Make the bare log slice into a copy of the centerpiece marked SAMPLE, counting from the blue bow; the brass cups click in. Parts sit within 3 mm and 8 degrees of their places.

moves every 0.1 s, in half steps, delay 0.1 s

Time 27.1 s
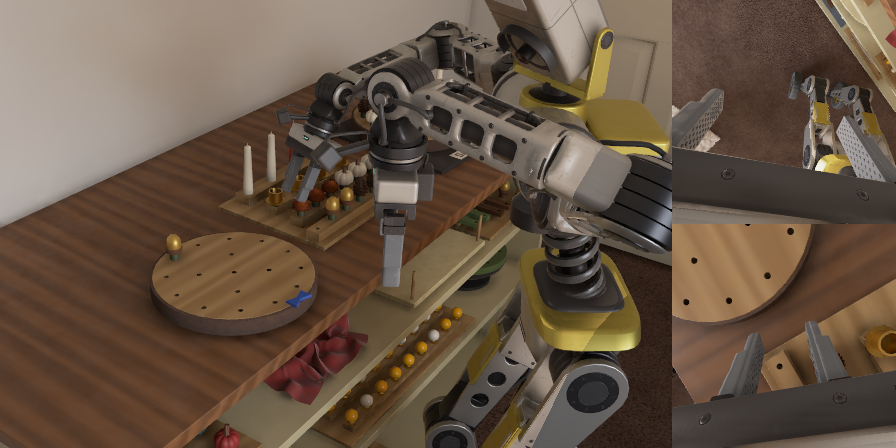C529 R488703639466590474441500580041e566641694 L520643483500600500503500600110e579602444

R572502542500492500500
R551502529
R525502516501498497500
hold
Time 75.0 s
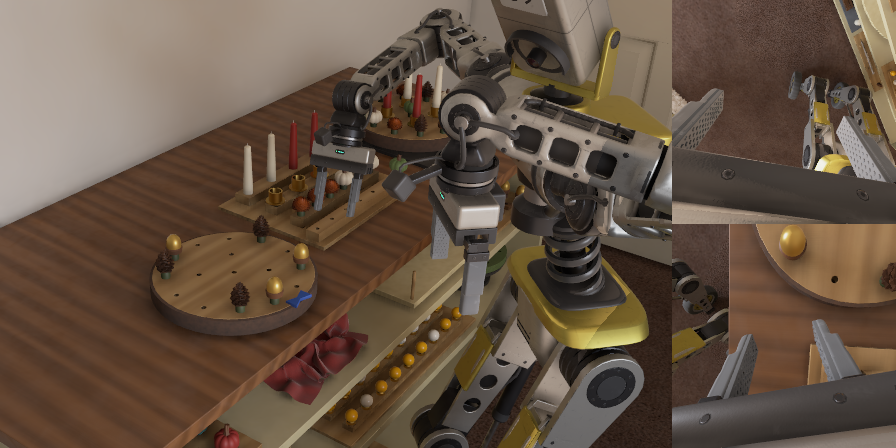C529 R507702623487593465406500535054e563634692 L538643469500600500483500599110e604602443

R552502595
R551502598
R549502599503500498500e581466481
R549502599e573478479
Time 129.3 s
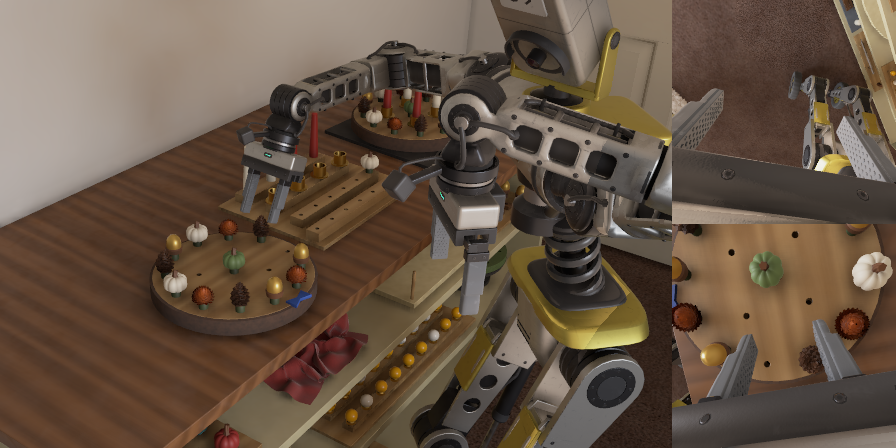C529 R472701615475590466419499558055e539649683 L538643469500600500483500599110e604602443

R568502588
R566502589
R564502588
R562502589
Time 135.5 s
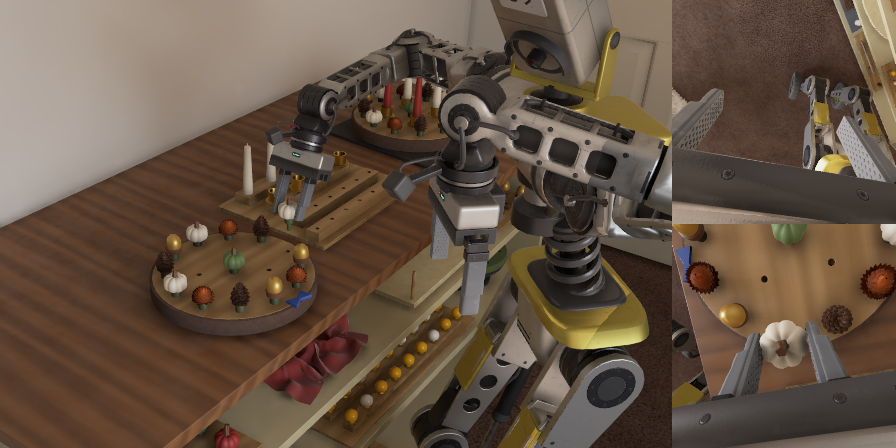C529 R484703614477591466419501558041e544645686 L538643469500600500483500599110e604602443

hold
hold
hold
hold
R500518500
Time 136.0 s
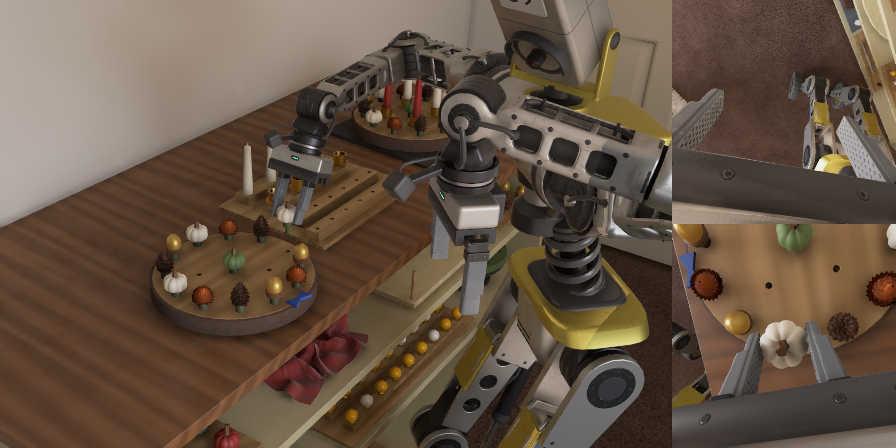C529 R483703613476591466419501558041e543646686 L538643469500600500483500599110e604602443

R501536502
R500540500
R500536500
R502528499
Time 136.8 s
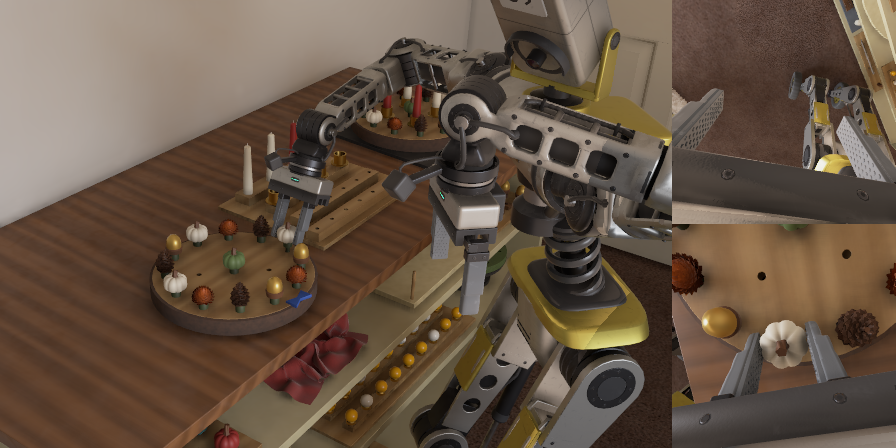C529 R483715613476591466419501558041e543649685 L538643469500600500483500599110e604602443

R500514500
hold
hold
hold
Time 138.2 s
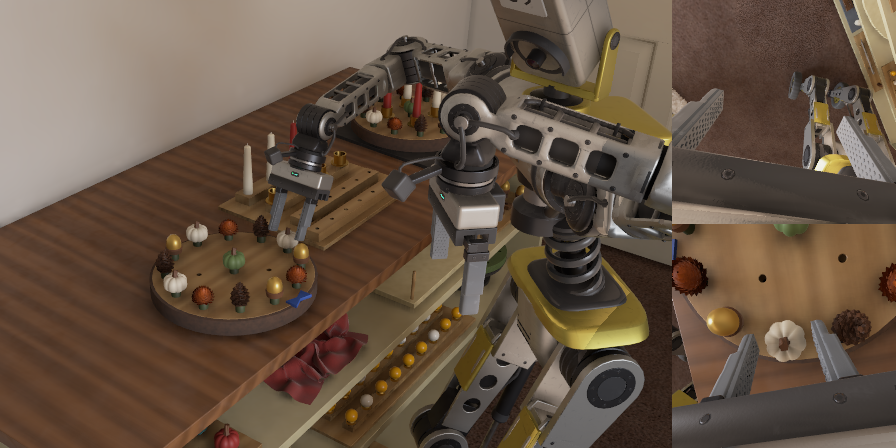C529 R483709614476591466419500558052e543648685 L538643469500600500483500599110e604602443

R492460555500522500500
R488484569500530500492
R489496578500534500500
R488500580500534500500
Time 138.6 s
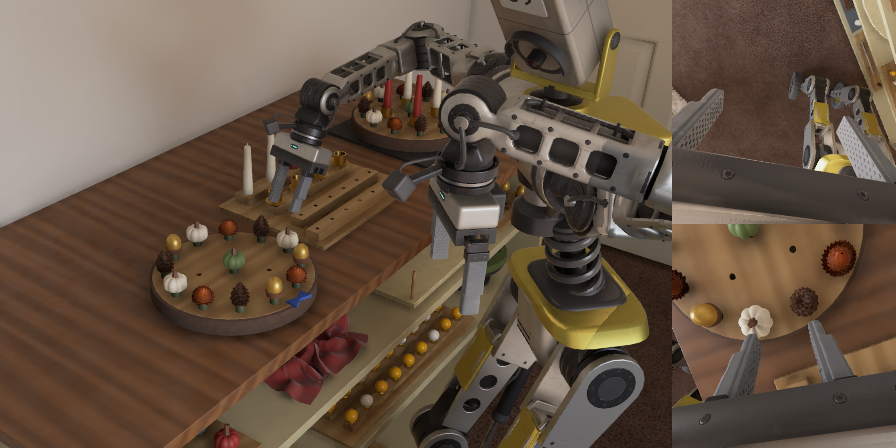C529 R481702626470591471431500573043e550642689 L538643469500600500483500599110e604602443

R487502583500534500500
R487502583500534500500
R489504582500536500500
R489506582500536500500
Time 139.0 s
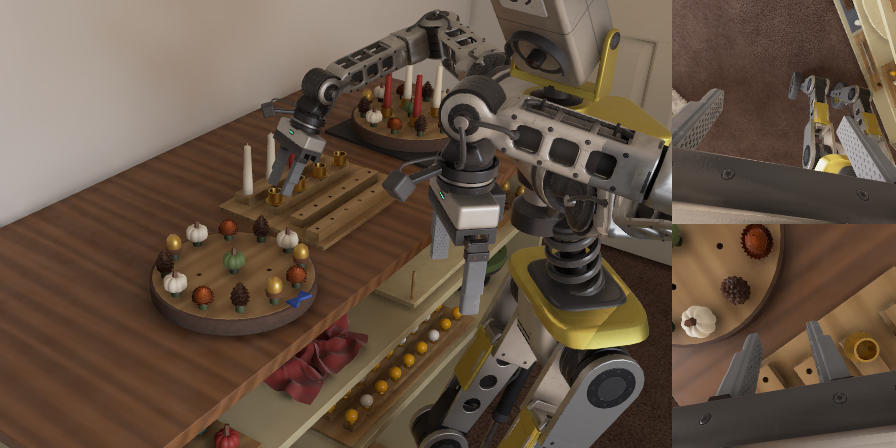C529 R478702645463591480453500588044e558636691 L538643469500600500483500599110e604602443

R489506582500534500500
R489504578500532500500
R493504564502526499500
R494504547503520501500
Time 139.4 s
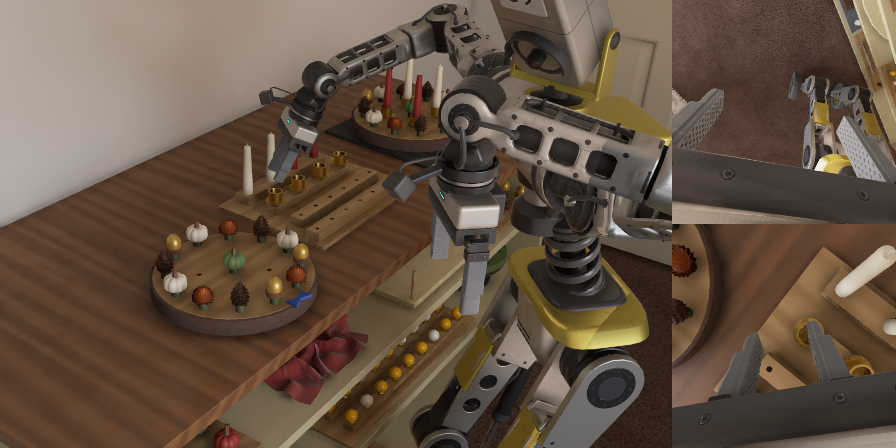C529 R476703662459591489477501597044e562633692 L538643469500600500483500599110e604602443

R496502525501512502500
hold
hold
hold
R502518499
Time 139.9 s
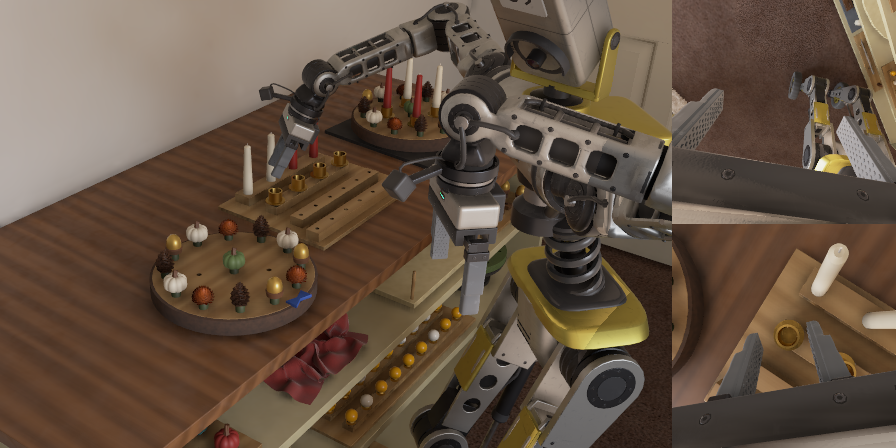C529 R475703667458591493484500599044e563632692 L538643469500600500483500599110e604602443

R502536499
R500546500
R500548500
R502546499
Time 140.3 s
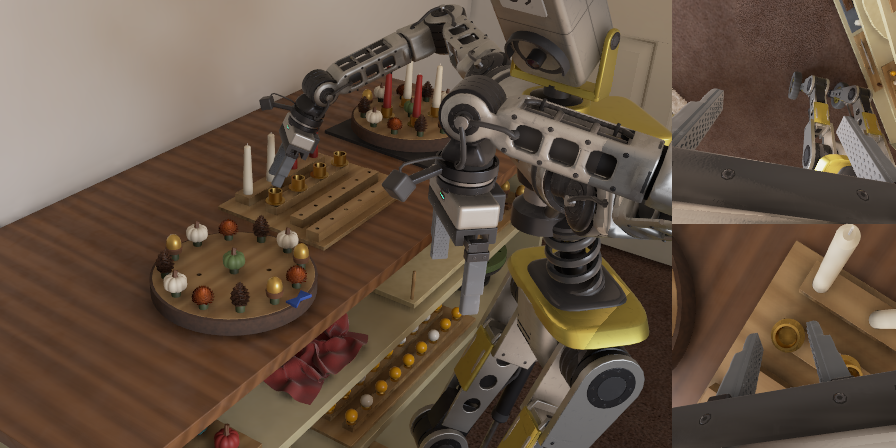C529 R475711667458591493484500599044e561634692 L538643469500600500483500599110e604602443

R501538497
R500522500
R500512500
hold
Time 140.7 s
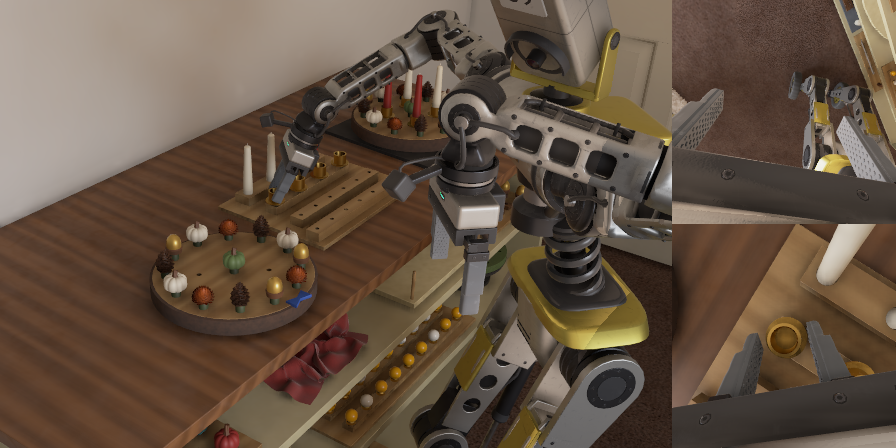C529 R475718666458591493484500599044e559636691 L538643469500600500483500599110e604602443

hold
R500498500500500500460
R500498500500500500460
R500500500500498500460
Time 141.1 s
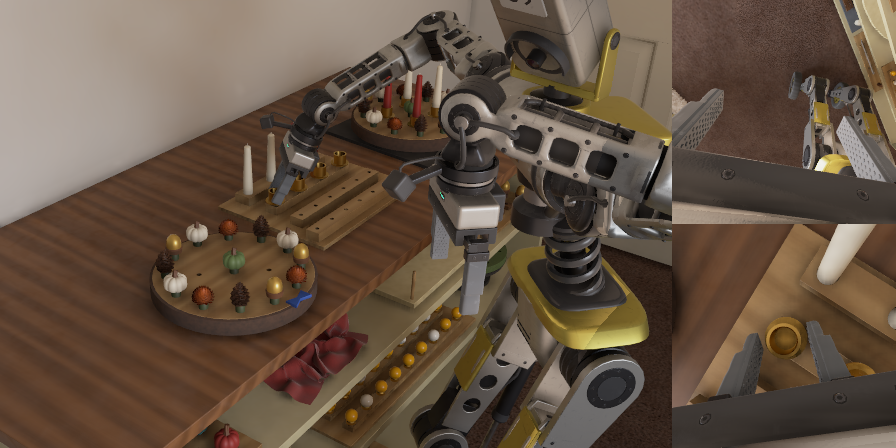C529 R475719666458591493484500599044e559636691 L538643469500600500483500599110e604602443

R500500500500498500490
R500500500500500500490
R500500500500502500490
hold
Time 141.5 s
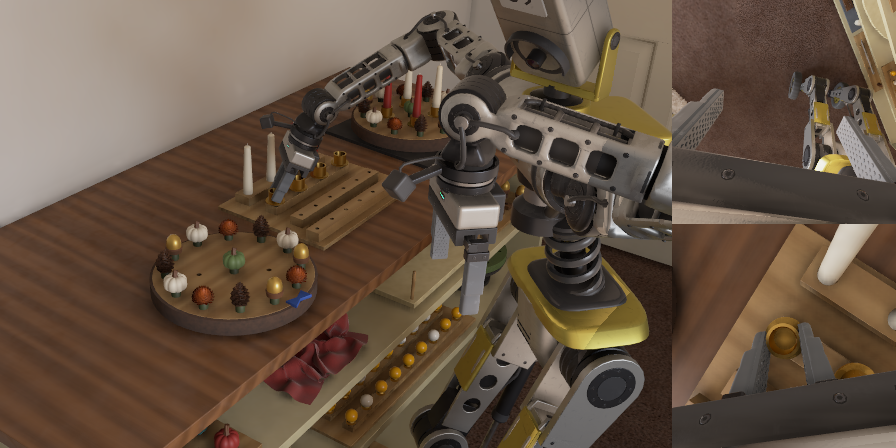C529 R475718666458591493483500599028e559636691 L538643469500600500483500599110e604602443

R500500500
hold
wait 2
R499470498
R497442490
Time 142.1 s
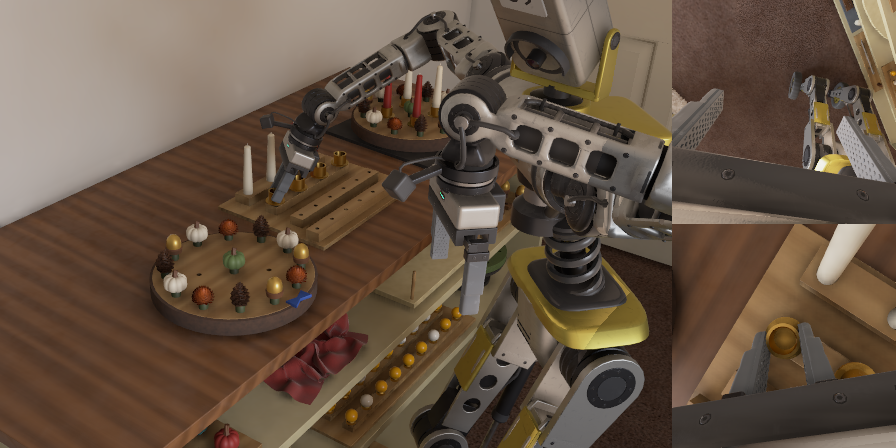C529 R475716666458591493484500599028e560636692 L538643470500600500483500599110e604602443

R486436460
R476446429
R470454411
R468458408
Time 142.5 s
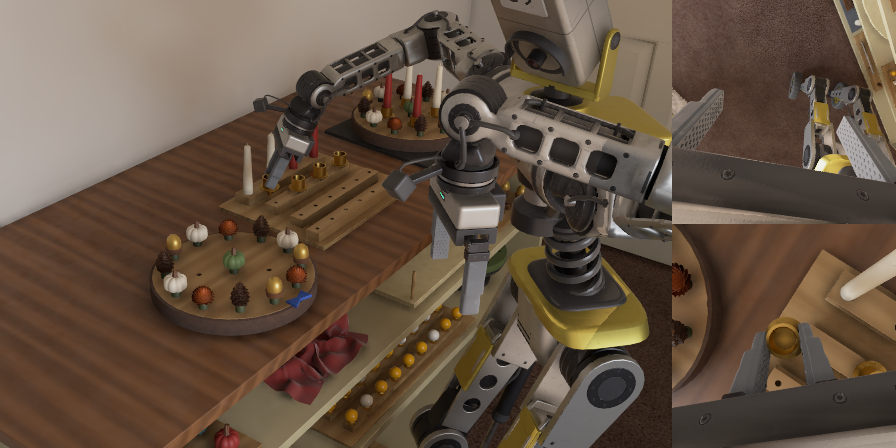C529 R472705655458591493483500599028e558636691 L538643469500600500483500599110e604602443

R467460406e434530477
R466466404e431530472
R467474401500498500500
R470488402
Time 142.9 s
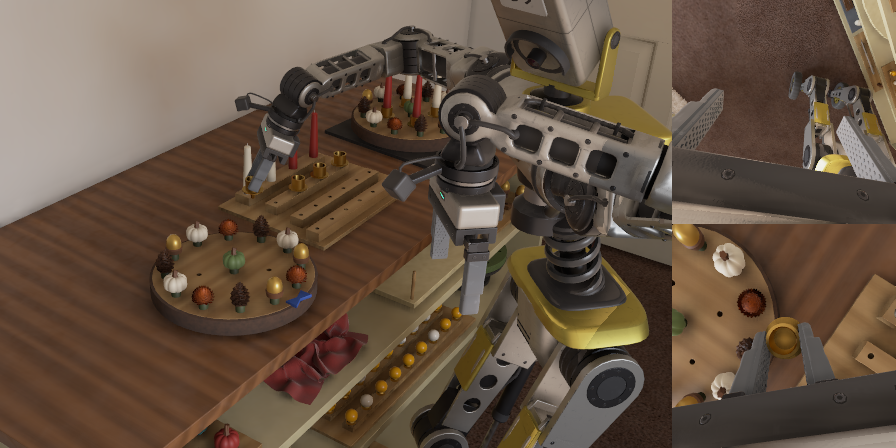C529 R465697634458591493483500599028e544644686 L538643469500600500483500599110e604602443

R468504403
R469520409
R478536432
R486544460
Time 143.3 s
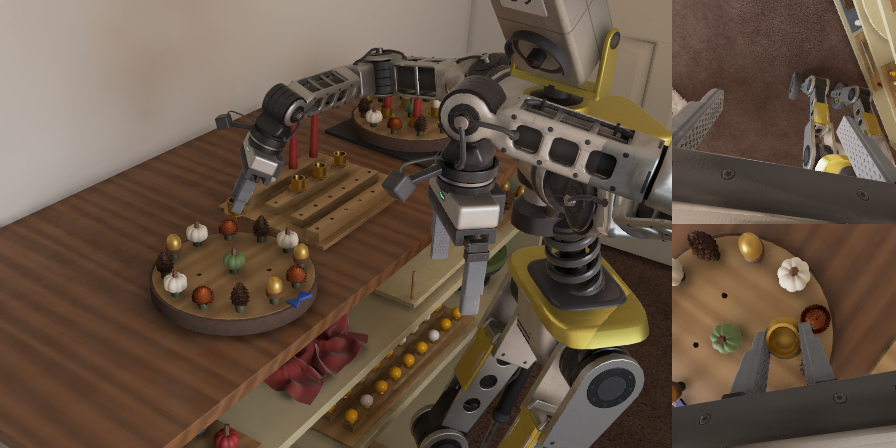C529 R458699614459591493483500598028e528652674 L538643469500600500483500599110e604602443

R494530481
hold
hold
hold
R501518502
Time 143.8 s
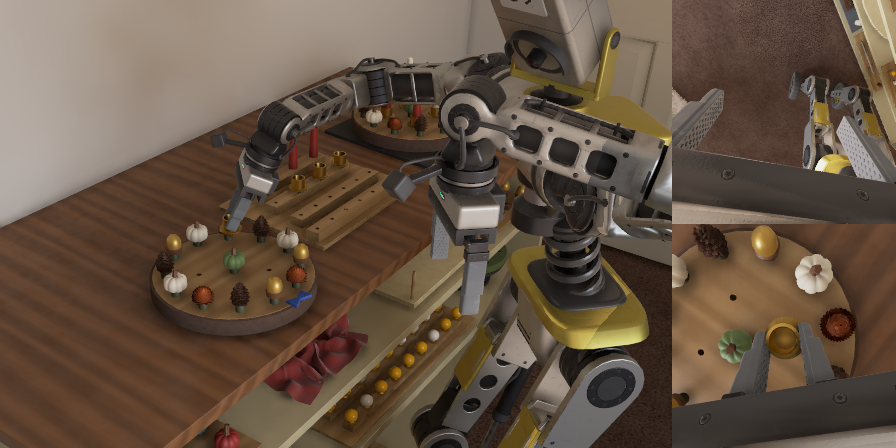C529 R457704610459591493483500599028e525656670 L538643469500600500483500599110e604602443

R501534502
R500540500
R500534500
R500526500
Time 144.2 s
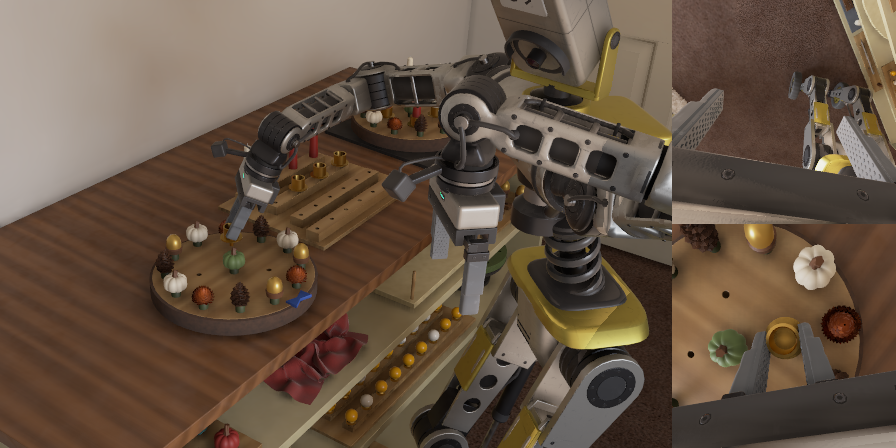C529 R457711610459591493483500598028e526658670 L538643469500600500483500599110e604602443

R500518500
R502512499
R502510499
hold
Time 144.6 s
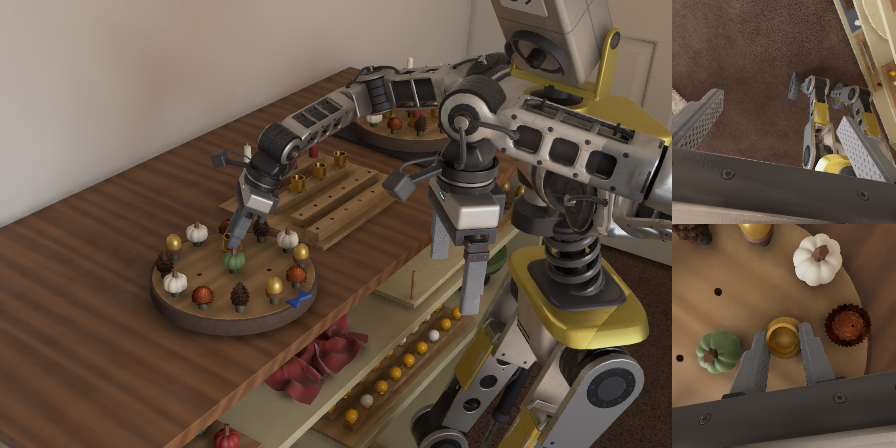C529 R457715610459591492483500598028e526659670 L538643469500600500483500599110e604602443

hold
hold
R500508500
R500518500
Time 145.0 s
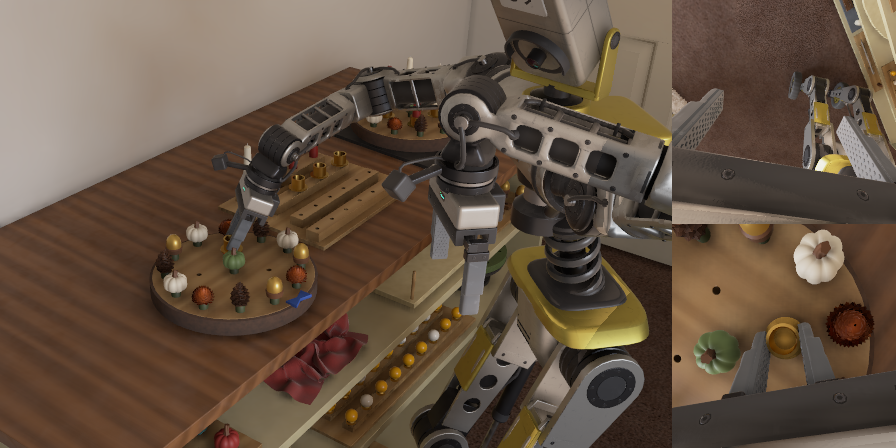C529 R457716610459591493483500598028e526660669 L538643469500600500483500599110e604602443

R500522500
R501524502
R501528502
R501528502501500497500
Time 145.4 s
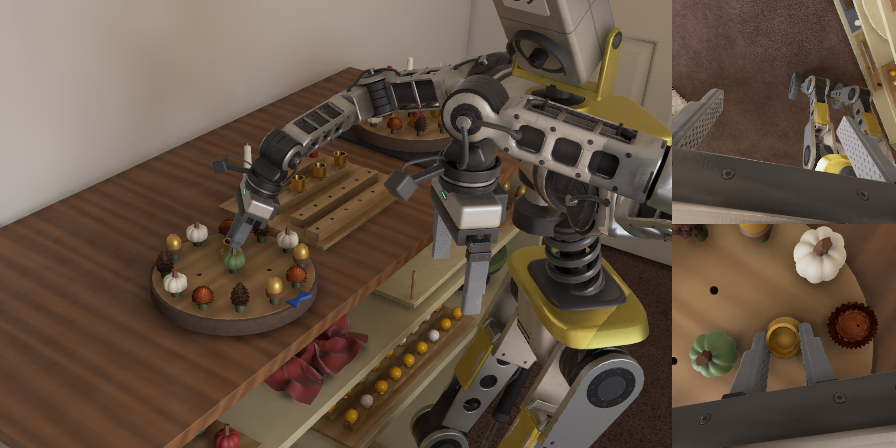C529 R457717610457590492483500599028e526661669 L539643469500600500483500599110e604602443

R503518501
R503508501
R503500501
R503496501
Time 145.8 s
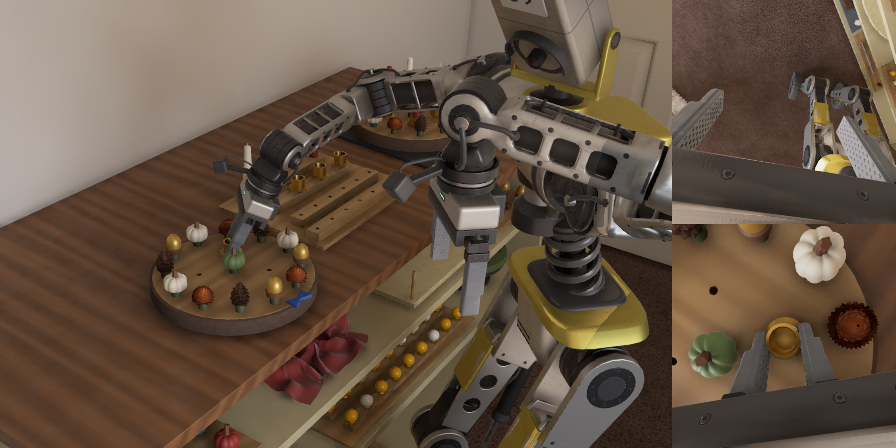C529 R457717610457590493483500599028e526661669 L538643469500600500483500599110e604602443

R503494501
hold
hold
R500494500500500500511
hold
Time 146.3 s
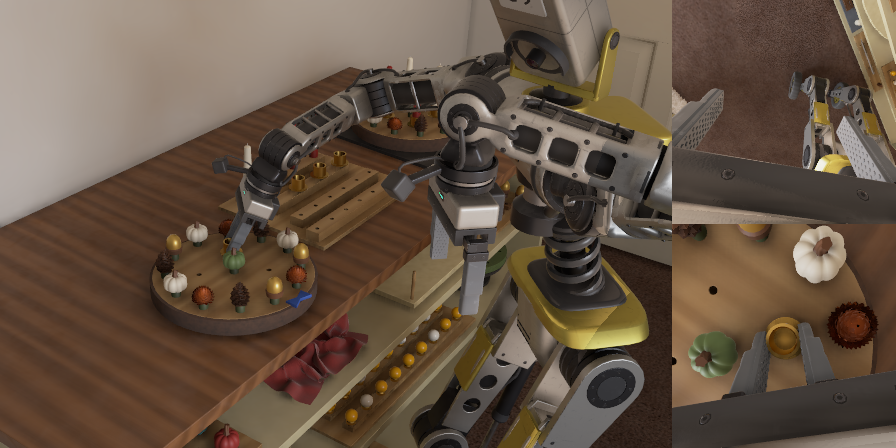C529 R457717610458590493483500599028e526661669 L538643469500600500483500599110e604602443

hold
hold
hold
hold
R500472500e496482505
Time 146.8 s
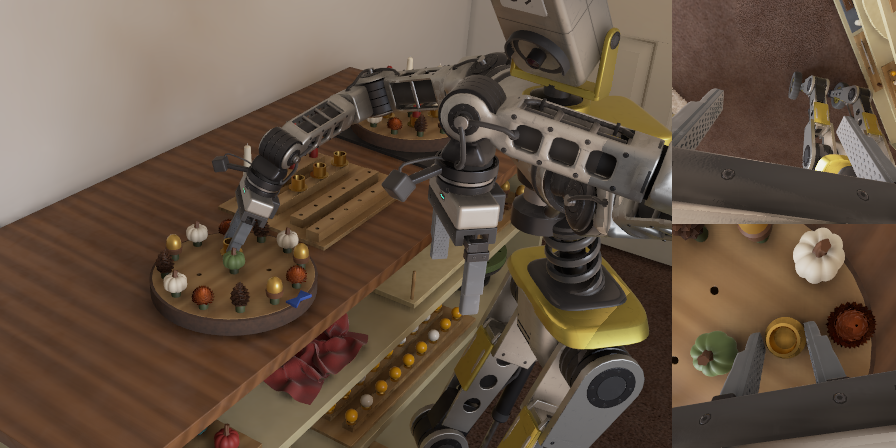C529 R457716610458590493483500599039e526660669 L538643469500600500483500599110e604602443

R502444503
R509432520500498500500
R518438540500496500505
R528462565499494498500
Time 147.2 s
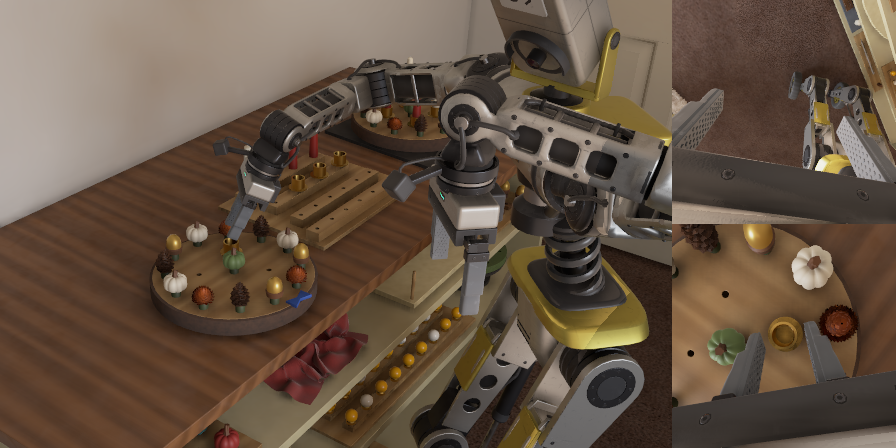C529 R459705613458590492482500598039e529653674 L538643469500600500483500599110e604602443

R534488584499492498500
R539500593502490499500
R540500595500490500500
R539502593500490500500
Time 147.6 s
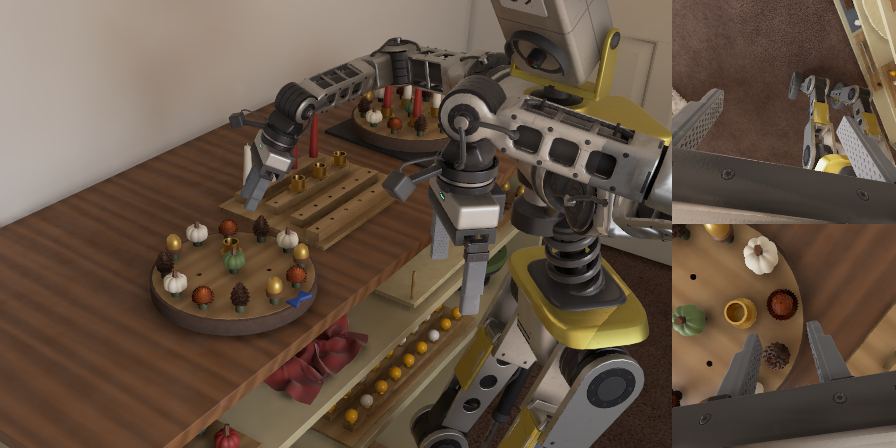C529 R465702629459591490477500597044e540647684 L538643469500600500483500599110e604602443

R539504593500490500500
R541504592500490500500
R540504595500490500500
R540504595499490498500
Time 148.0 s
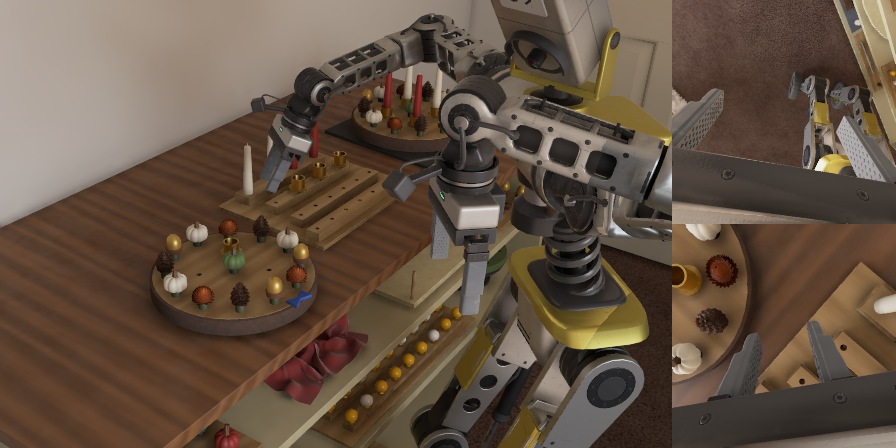C529 R474702650459590487469500595044e557636691 L538643469500600500483500599110e604602443

R540504595501490497500
R539506593502490499500
R536504588500490500500e544478500
R532504572500492500500
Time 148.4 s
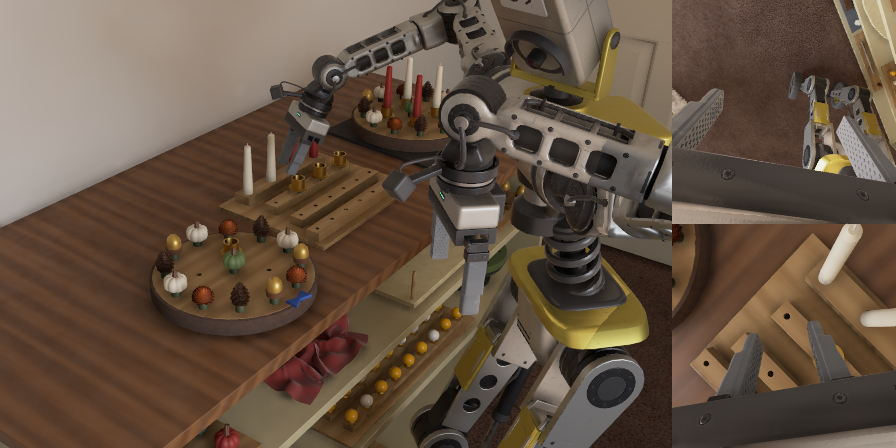C529 R482703671461591484462500593044e569627692 L538643469500600500483500599110e604602443

R521502550500494500500
R510502526
hold
R500500500
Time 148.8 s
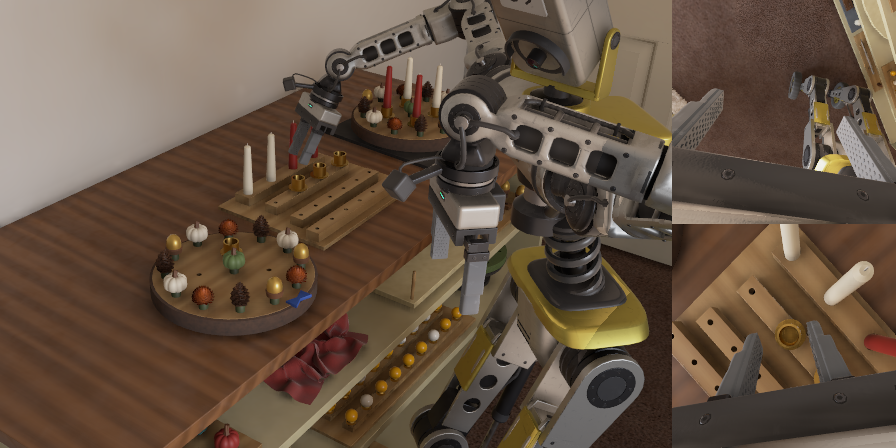C529 R487703683462591482458500591044e574625692 L538643469500600500483500599110e604602443

hold
R500504500
R500518500
R500534500
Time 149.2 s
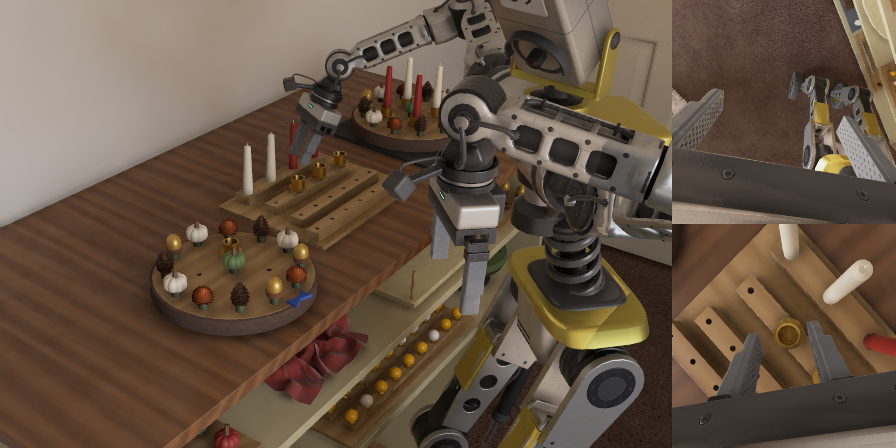C529 R487704683462591482458500591044e574625692 L538643469500600500483500599110e604602443

R500546500
R500550500
R500544500
R500536500
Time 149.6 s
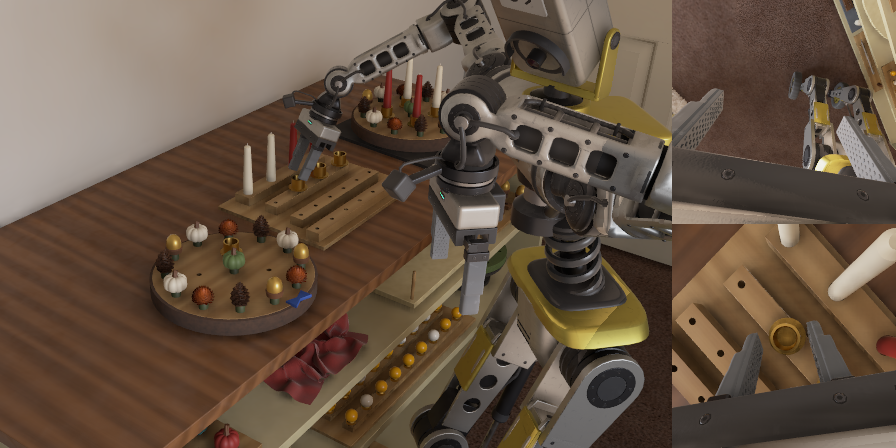C529 R487714683462591482458501591044e570628693 L538643469500600500483500599110e604602443

R502524499
R500510500
R500504500
hold
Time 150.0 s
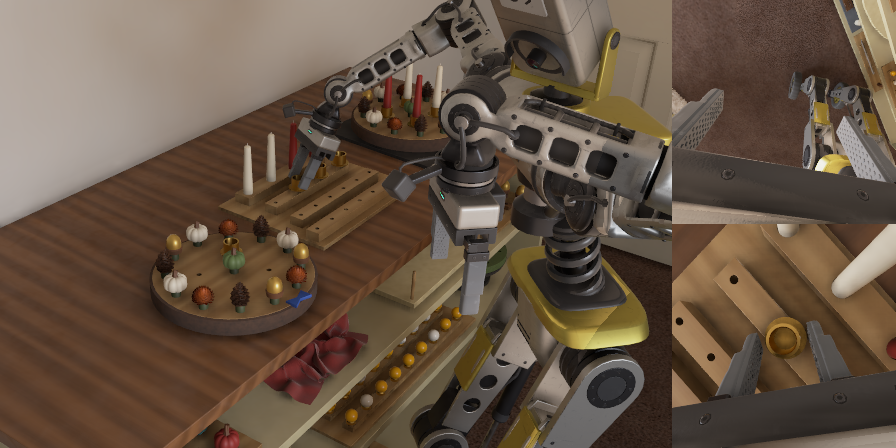C529 R487718683462591482458500591044e568629693 L538643469500600500483500599110e604602443

R500500500
R500500500500500500460
R500500500500500500460
R500500500500500500470
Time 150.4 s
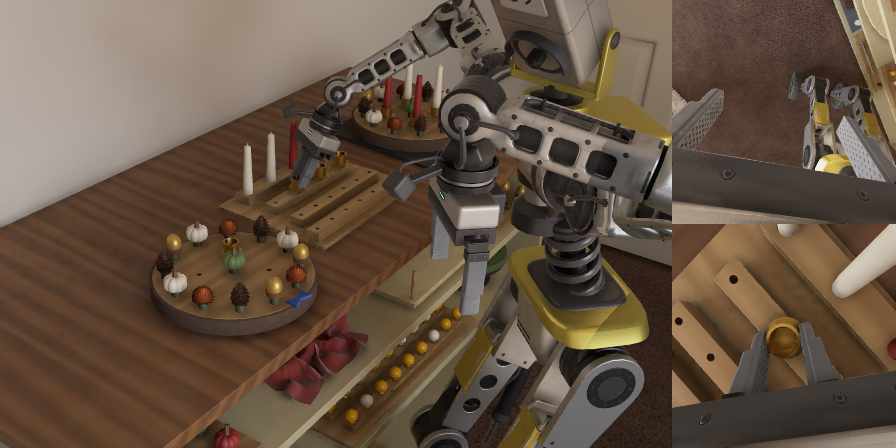C529 R487718683462591482458500591028e568629693 L538643469500600500483500599110e604602443

hold
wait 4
R499472498
R495446491
R481442462
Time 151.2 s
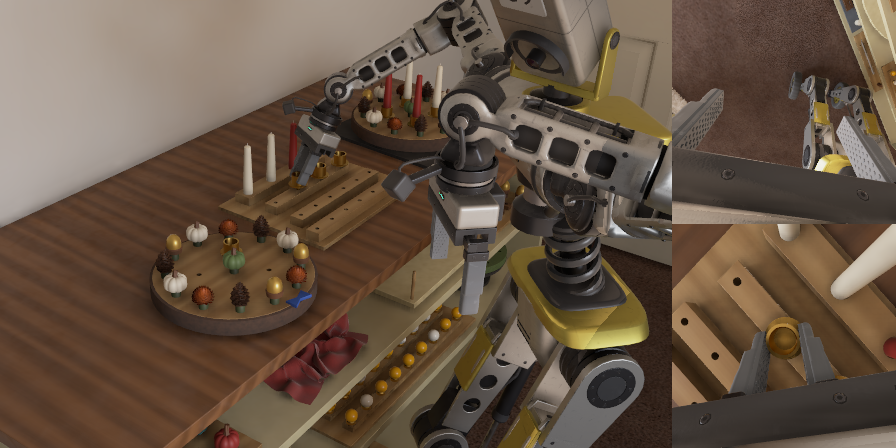C529 R486714682462591482458500591028e569629693 L538643470500600500483500599110e604602443

R467456434
R460468417
R458472414
R457474412
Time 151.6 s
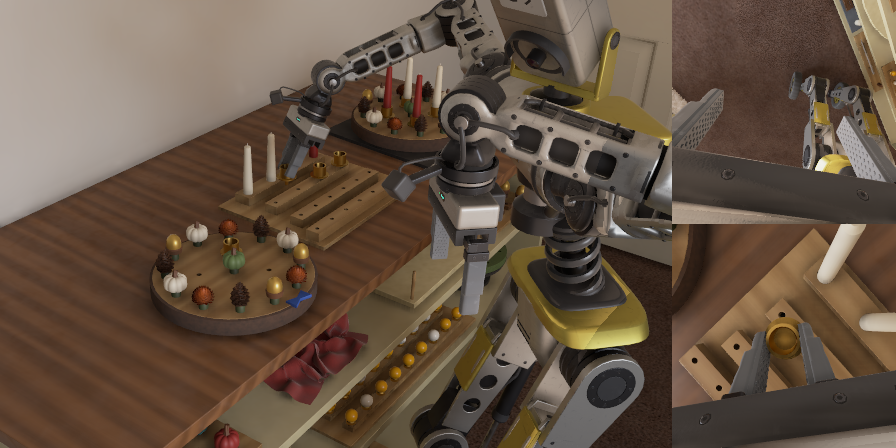C529 R479705665462591482458500591028e565631692 L538643469500600500483500599110e604602443

R457476412
R457476412
R458474409
R458476409
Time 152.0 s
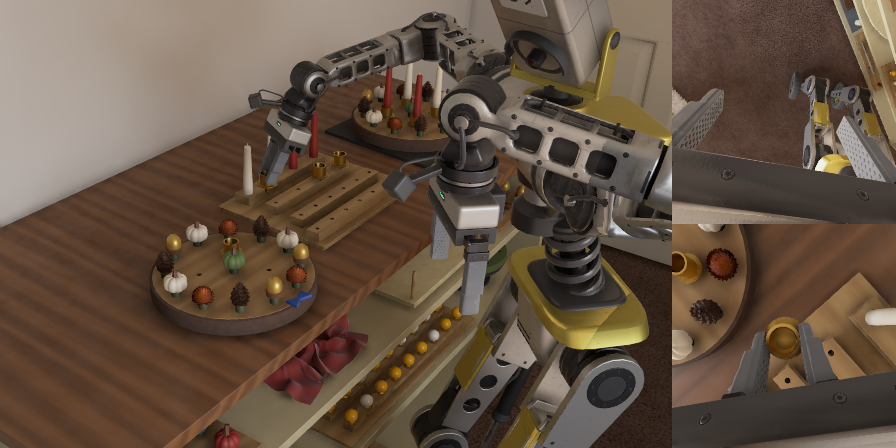C529 R470700648462591482458500591028e556637691 L538643469500600500483500599110e604602443

R457480412e429532472
R457486412e424530463
R456488410
R458496409
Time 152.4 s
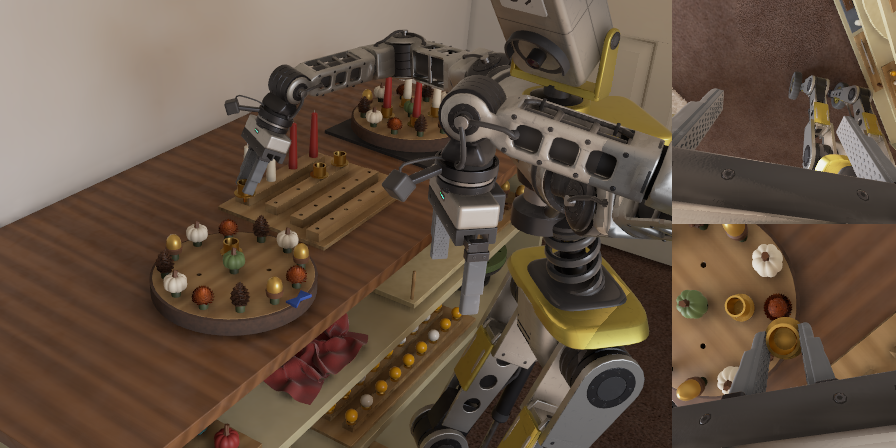C529 R461696628462591482458500591028e540645684 L538643469500600500483500599110e604602443

R456498410
R458500409
R458502409
R457512412
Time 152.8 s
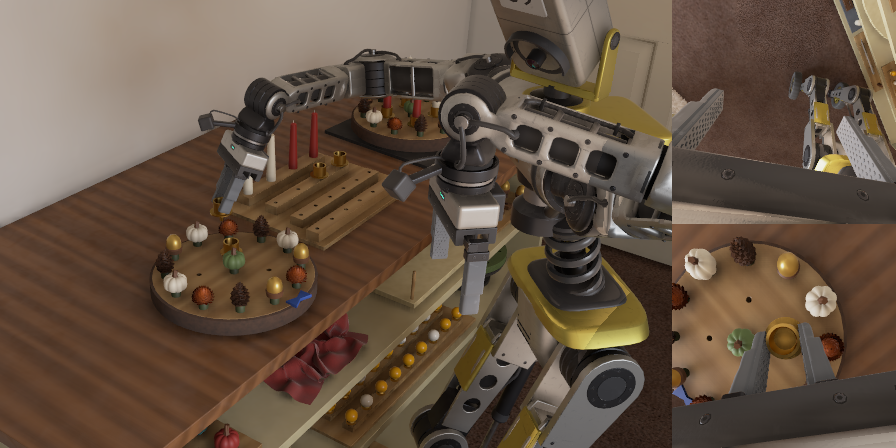C529 R452696607462591482458501591028e524652671 L538643469500600500483500599110e604602443

R461524419
R474536441
R484540468
R493528488
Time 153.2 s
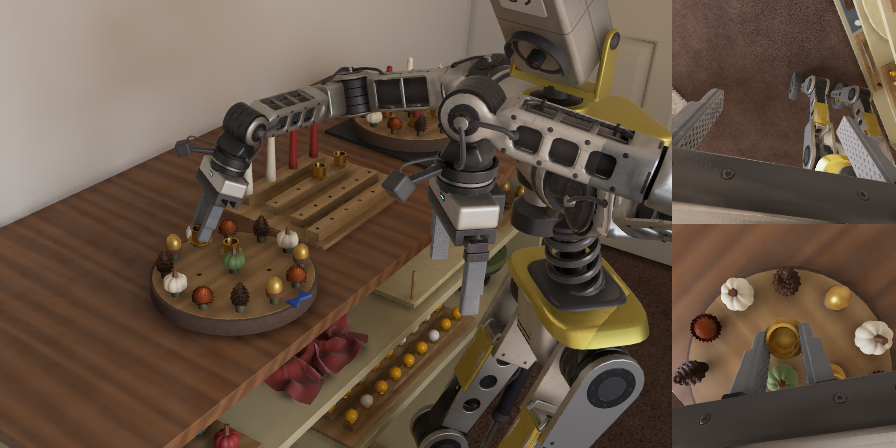C529 R445702592462591482458500591028e514656656 L538643469500600500483500599110e604602443

hold
hold
hold
R501518502
R501534502500498500500
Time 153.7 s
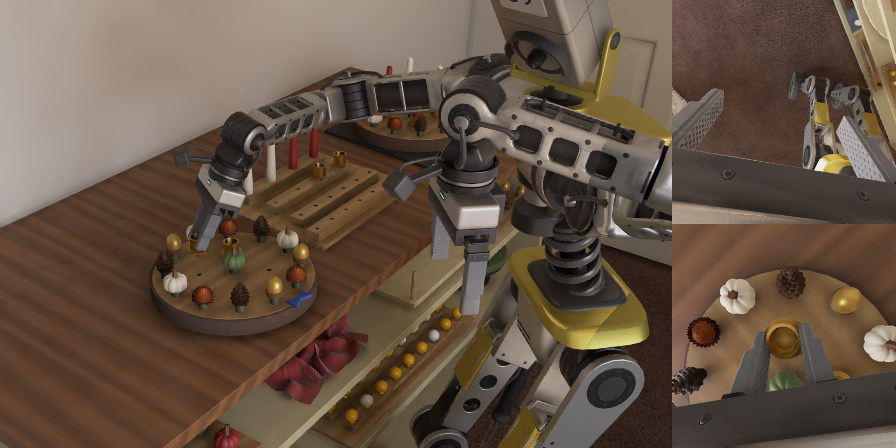C529 R444704591462591482458500591028e513658655 L538643469500600500483500599110e604602443

R500540500
R500534500
R500526500
R500518500
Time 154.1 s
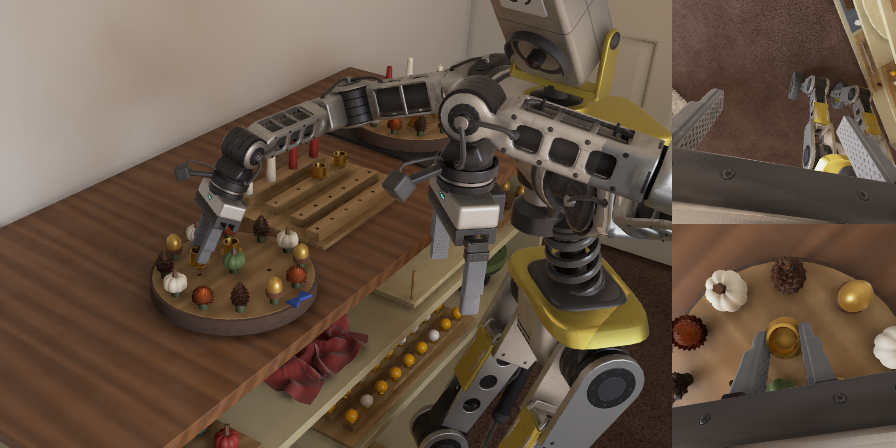C529 R444713591462591482457500590028e514661654 L538643469500600500483500599110e604602443

R500512500
R500508500
hold
hold
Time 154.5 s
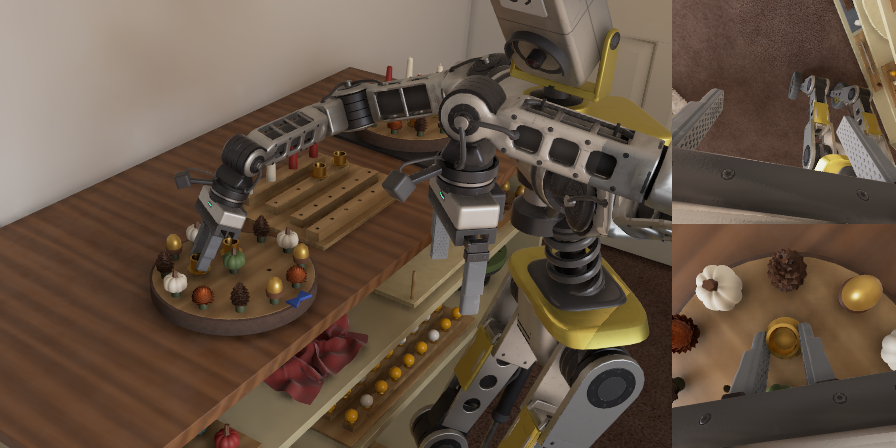C529 R444715591462591482458500591028e515662654 L538643469500600500483500599110e604602443

hold
R501510502
R500518500
R500522500
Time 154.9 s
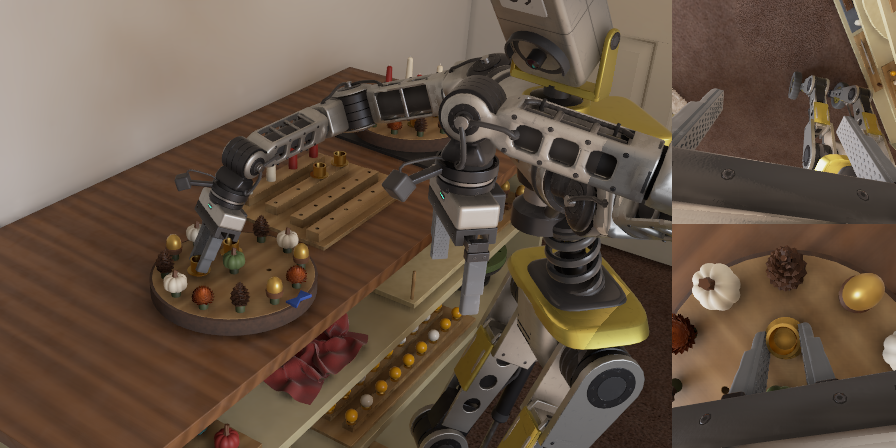C529 R444717591462591482457501590028e515662654 L538643469500600500483500599110e604602443

R501524502
R501528502
hold
R501518502
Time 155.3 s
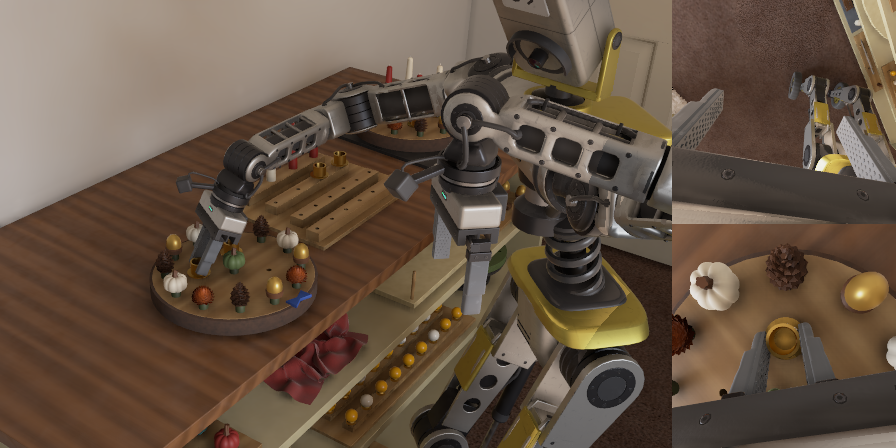C529 R444717591461590481457500590028e515663654 L539643469500600500483500599110e604602443

R501508502
R501500502
R501496502
R501494502
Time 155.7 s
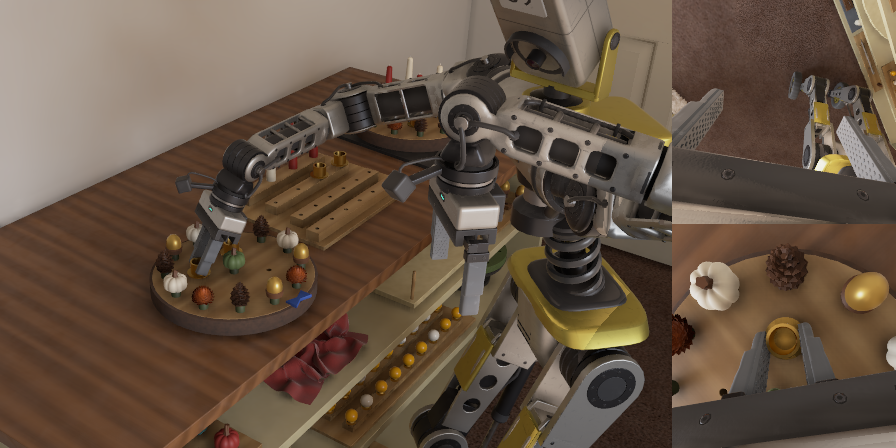C529 R444717591462590481457500590028e515663654 L538643469500600500483500599110e604602443

hold
hold
R500494500500502500511
hold
hold
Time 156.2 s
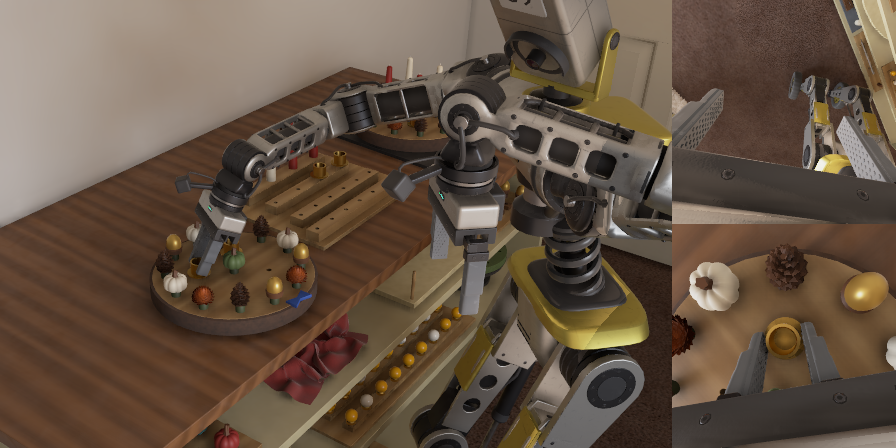C529 R444716591461590482458500591039e515663654 L538643469500600500483500599110e604602443

R501500502502500499500
hold
hold
R502472499
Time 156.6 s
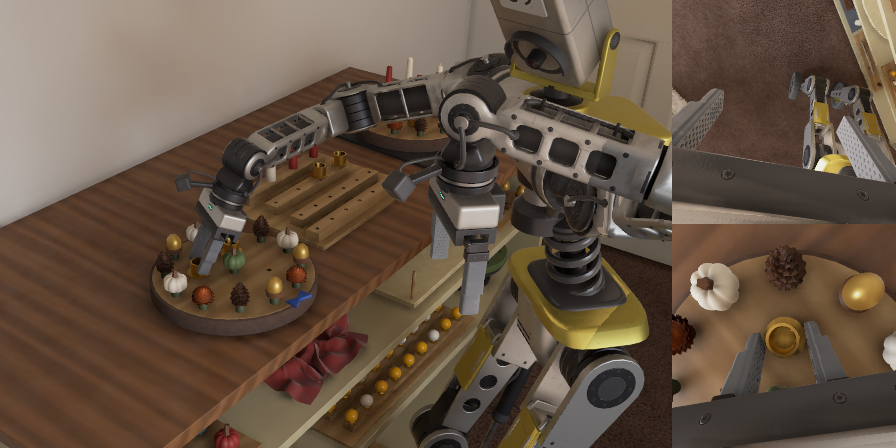C529 R444716592462591482458500591039e515662654 L538643469500600500483500599110e604602443

R505442504
R519430526
R538438550500500500505
R552464572
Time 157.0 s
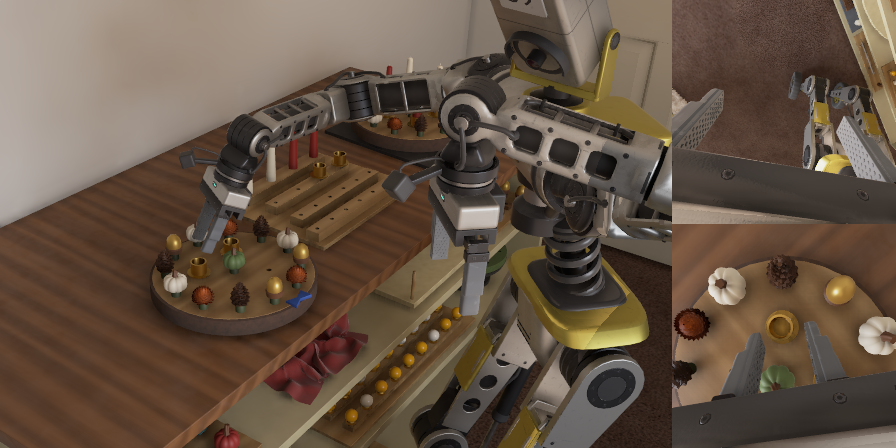C529 R449703597461591482458500591044e517657661 L538643469500600500483500599110e604602443

R559488584
R561500587
R559502588
R558502589
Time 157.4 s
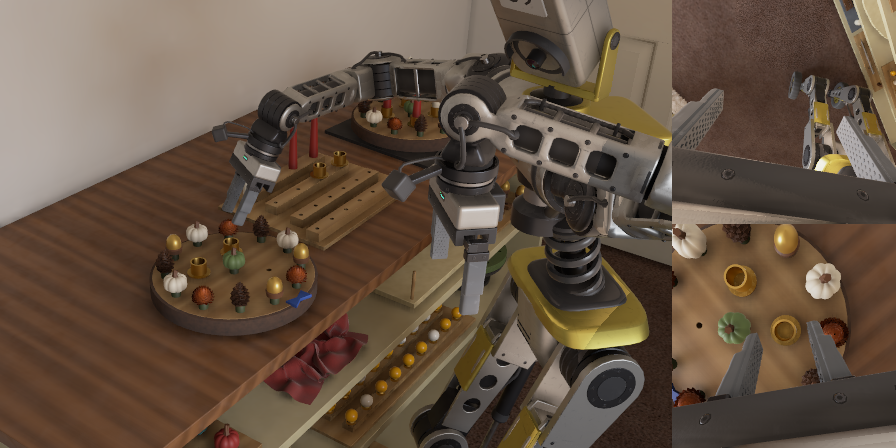C529 R461701616461590482458500591044e533652678 L538643469500600500483500599110e604602443

R556502590
R554502591
R554502591
R552502592
